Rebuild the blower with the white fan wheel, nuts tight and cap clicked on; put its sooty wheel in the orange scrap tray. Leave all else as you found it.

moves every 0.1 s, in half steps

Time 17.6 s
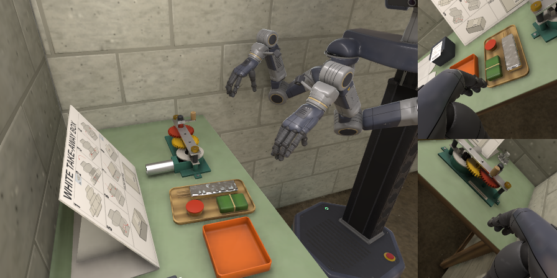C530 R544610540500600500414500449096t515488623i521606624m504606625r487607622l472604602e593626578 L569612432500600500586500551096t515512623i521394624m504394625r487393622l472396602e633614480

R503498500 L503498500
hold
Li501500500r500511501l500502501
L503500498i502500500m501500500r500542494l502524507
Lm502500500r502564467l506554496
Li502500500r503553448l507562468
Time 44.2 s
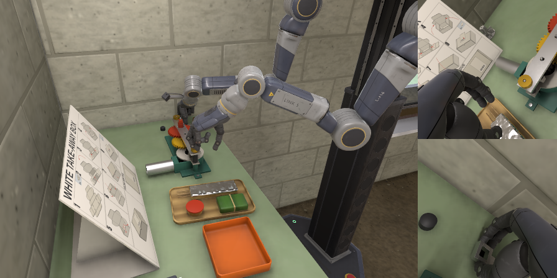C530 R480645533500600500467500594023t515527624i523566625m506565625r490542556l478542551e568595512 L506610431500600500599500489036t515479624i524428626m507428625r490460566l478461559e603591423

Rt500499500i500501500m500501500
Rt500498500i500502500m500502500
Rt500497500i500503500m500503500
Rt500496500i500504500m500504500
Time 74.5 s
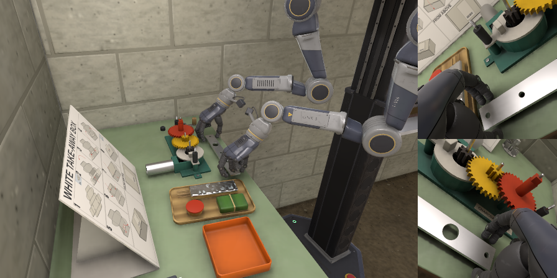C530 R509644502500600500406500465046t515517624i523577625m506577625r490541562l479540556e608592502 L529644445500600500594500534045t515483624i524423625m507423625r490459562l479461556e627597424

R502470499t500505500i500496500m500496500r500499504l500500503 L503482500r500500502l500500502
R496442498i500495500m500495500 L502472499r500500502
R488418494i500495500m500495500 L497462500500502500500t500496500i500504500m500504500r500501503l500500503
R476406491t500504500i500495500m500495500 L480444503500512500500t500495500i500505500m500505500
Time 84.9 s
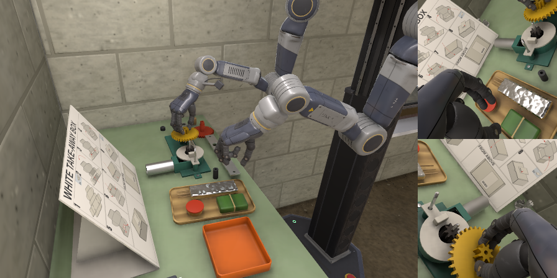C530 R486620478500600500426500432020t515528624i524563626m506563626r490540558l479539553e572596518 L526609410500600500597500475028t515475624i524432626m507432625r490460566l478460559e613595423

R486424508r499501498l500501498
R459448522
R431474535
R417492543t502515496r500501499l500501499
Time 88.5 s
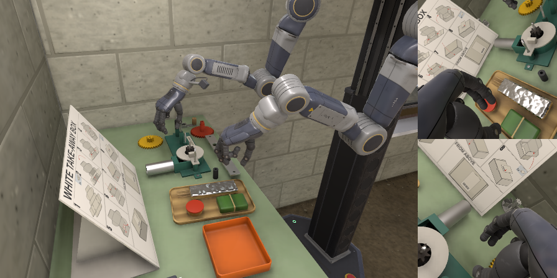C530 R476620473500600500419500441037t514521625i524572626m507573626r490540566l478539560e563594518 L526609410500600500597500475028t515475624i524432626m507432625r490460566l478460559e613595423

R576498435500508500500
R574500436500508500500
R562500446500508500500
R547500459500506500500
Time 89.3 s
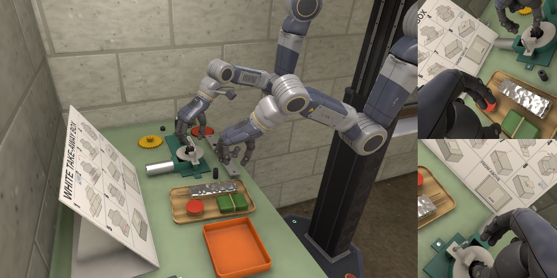C530 R494620456500600500415500447037t514521625i524572626m507573626r490540566l478539560e574596515 L526609410500600500597500475028t515475624i524432626m507432625r490460566l478460559e613595423

R501498502
R502498503 L504500502
R505498506500502500500 L505500504 B501499502
R509498508 L505498506500502500500 B503497505
R510498510500504500500 L503498508500504500500 B504495509
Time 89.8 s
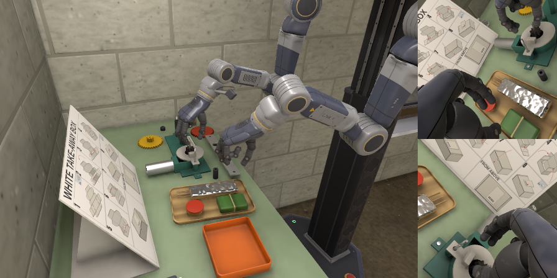C530 R495619457500600500415500447037t514521625i524572626m507573626r490540566l478539560e574596515 L526609410500600500597500475028t515475624i524432626m507432625r490460566l478460559e614595423

R511500514500504500500 L503498510500504500500 B505494511
R515500519500506500500 L507500512500506500500 B506493513
R519498521500506500500 L509500516500506500500 B507492515
R521500521500506500500 L509498516500506500500 B508491517
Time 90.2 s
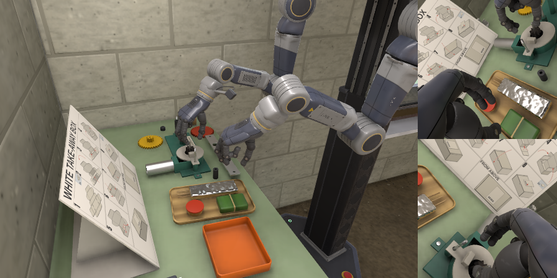C530 R494619457500600500415500447037t514521625i524572626m507573626r490540566l478539560e574597515 L526609410500600500597500475028t515475624i524432626m507432625r490460566l478460559e613595424

R521500524500508500500 L509498516500508500500 B509490518
R522500526500508500500 L511500517500508500500 B510489520
R525500529500508500500 L510500520500508500500 B510489521
R525498529500508500500 L510498520501510502500 B510489522
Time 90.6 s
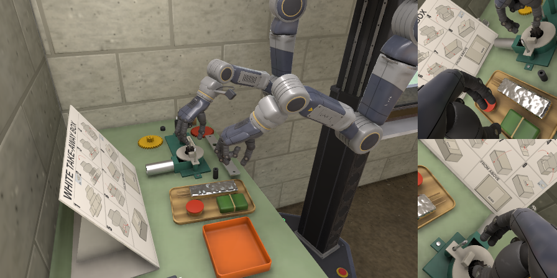C530 R494620457500600500415500447037t514521625i524572626m507573626r490540566l478539560e574597514 L526609410500600500597500475028t515475624i524432626m507432625r490460566l478460559e612595426

R527498529500510500500 L512498519501510502500 B511488522
R527498529500510500500 L512498519500508500500 B511488523
R525500529502508499500 L510500520500508500500 B510488522
R523500527502508499500 L510500520500508500500 B510489522
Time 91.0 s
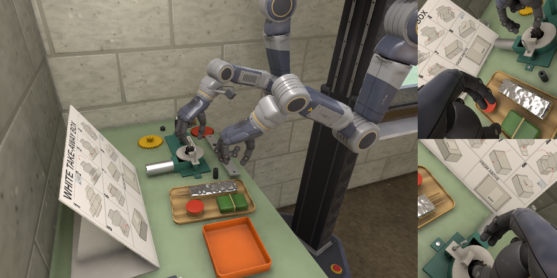C530 R494620457500600500415500447037t514521625i524572626m507573626r490540566l478539560e575596514 L526609410500600500597500475028t515475624i524432626m507432625r490460566l478460559e611596427

R525498526500508500500 L512500519500508500500 B510489521
R524498525500508500500e545490496 L512498516500508500500 B509490519
R521500524501508502500e540490497 L511498514500508500500 B508490517
R519498521500506500500e533490500 L509500516500508500500 B508491516
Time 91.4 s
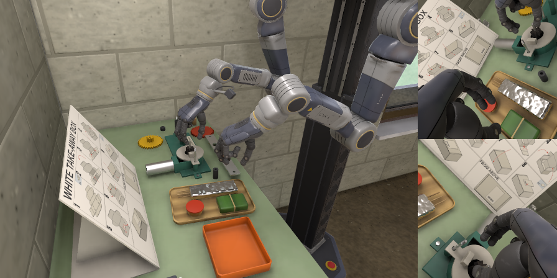C530 R494620457500600500415500448037t514521625i524572626m507573626r490540566l478539560e577594513 L526609410500600500597500475028t515475624i524432626m507432625r490460566l478460559e610596429

R518500517500504500500 L508500514500506500500 B507492514
R514500515500504500500 L506498511500504500500 B506494512
R513500513500504500500 L505498506 B504495509
R509498508 L504498505500502500500 B503497507
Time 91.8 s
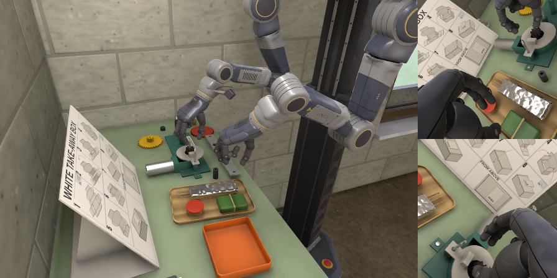C530 R494620457500600500415500447037t514521625i524572626m507573626r490540566l478539560e577591513 L525609410500600500597500475028t515475624i524432626m507432625r490460566l478460559e609596430

R506498505500502500500 L505500504
hold
L503498500
hold
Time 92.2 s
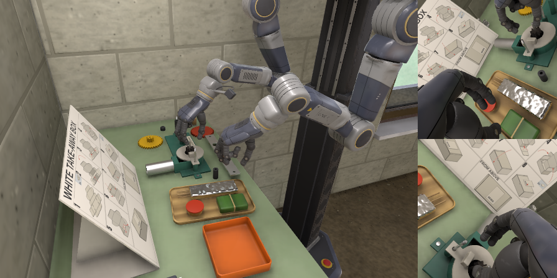C530 R494619457500600500415500447037t514521625i524572626m507573626r490540566l478539560e577591513 L526609410500600500597500475028t515475624i524432626m507432625r490460566l478460559e609596430

hold
hold
R500512500
R499526498
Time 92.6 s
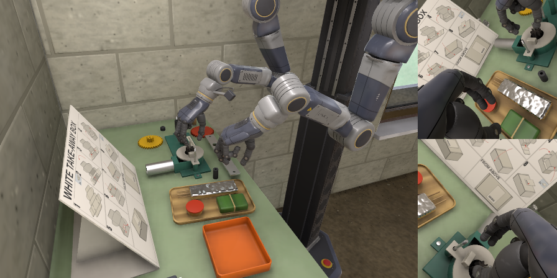C530 R494621457500600500415501447037t514521625i524572626m507573626r490540566l478539560e577591513 L526609410500600500597500475028t515475624i524432626m507432625r490460566l478460559e609596430

R500538497
R502546499
R501546502
R501540502t501505500i500494500m500495500
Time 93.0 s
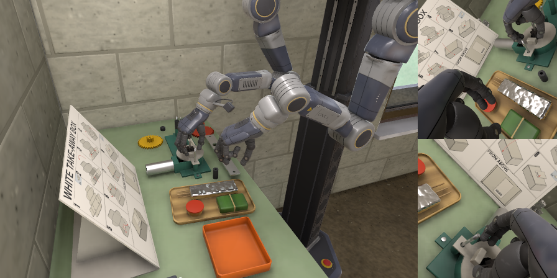C530 R494631457501600500415501447037t514521625i524572626m507573626r490540566l478539560e579590513 L526609410500600500597500475028t515475624i524432626m507432625r490460566l478460559e609596430

R501528502t501513500i500488500m500487500
R503518500t501503499i500497499m500499499
R503508500t501510498i499494498m499495498r500500499l501500499
Rt501516495i499493497m499494497r500500497l501500497
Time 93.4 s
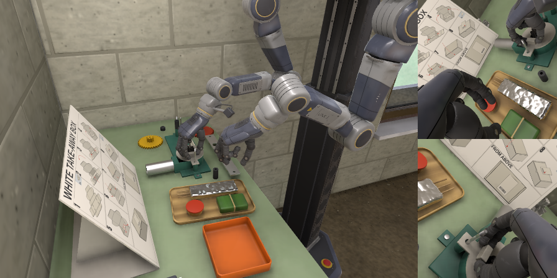C530 R494634456500600500415500447021t516529624i523564625m506566624r490540565l479539559e580590513 L526609410500600500597500475028t515475624i524432626m507432625r490460566l478460559e609596430

R501502502t502522493i499489497m499490496
R500500503498500501500m500491497r500500497
R498500501i499496499m500490497r500500497l501500498
Rt501518494i499499500l501501498
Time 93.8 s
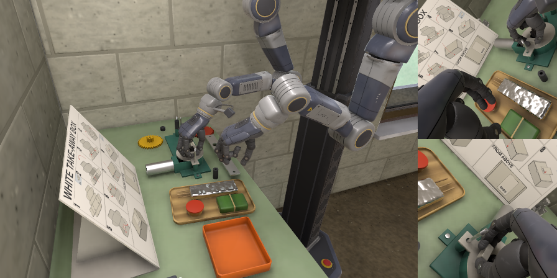C530 R494635456500600500415500447015t516531623i523556623m506566624r490540561l479539556e580590513 L526609410500600500597500475028t515475624i524432626m507432625r490460566l478460559e609596430

R497496500r500500497l501501498
R498484501i500499500l500500498
R498468501r500501497l500500498
R498452501m499488495l500500498
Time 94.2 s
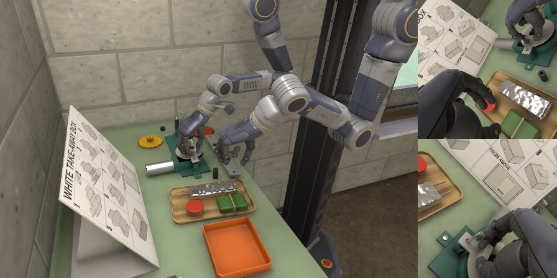C530 R494631457500600500415500447015t515532623i523557624m506567626r491541558l479540553e580590514 L526609410500600500597500475028t515475624i524432626m507432625r490460566l478460559e609596430

R500442500t502518494i499496499m499486494l500501498
R500440500
R493440500r499501499
R466446508
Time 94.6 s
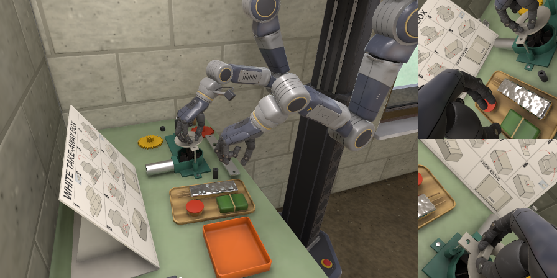C530 R493619457500600500415500447013t516533623i522556623m505567625r490541557l479541552e576591513 L526609410500600500597500475028t515475624i524432626m507432625r490460566l478460559e609596430

R435460517i500499499m500486494r499501499l500501499
R413488524
R404514526t499517494i500498499m500485494r500501499
R407540526
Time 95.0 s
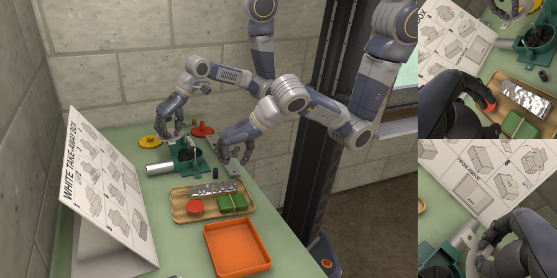C530 R473619461500600500415500447013t517533623i523556623m505567625r490542556l478542551e560596509 L526609410500600500597500475028t515475624i524432626m507432625r490460566l478460559e609596430

R415558524
R436572519
R457578513
R481576505
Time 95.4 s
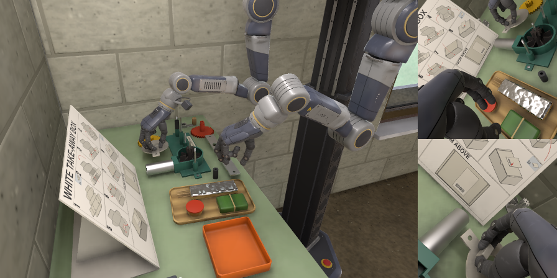C530 R460635465501600500415500447013t517533623i523556623m505567625r490543556l478542551e552597508 L526609410500600500597500475028t515475624i524432626m507432625r490460566l478460559e609596430

R496566501t498516495
R504546499
R504524499t498512496m500488495
R503510500t500504499i500499500m500496499
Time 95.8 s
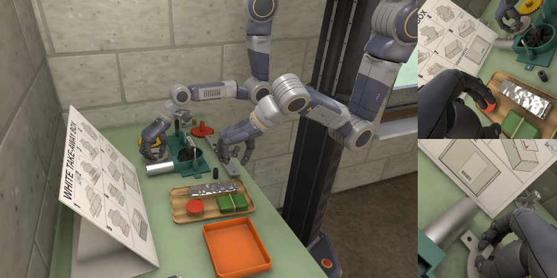C530 R460643465500600500415500447013t516533624i523556623m505567625r490543556l478542551e554597508 L526609410500600500597500475028t515475624i524432626m507432625r490460566l478460559e609596430

R503504500t500499500i500501500m500501500
Rt500498499i500503500m500503500
Rt500498499i500504500m500504500
R503500500t500496500i500505501m500504500
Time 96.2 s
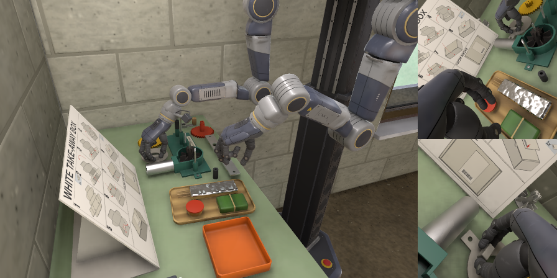C530 R460644465500600500415500447019t517530623i523559623m505570625r490543556l478542551e554597508 L526609410500600500597500475028t515475624i524432626m507432625r490460566l478460559e609596430

Rt499492501i501511502m501506500r500500503l500498504
Rt499492501i501511502r500499504l500499503
Ri500509501r500498507l501498506
Rt499497500i500505500m501502500r500499504l501499504
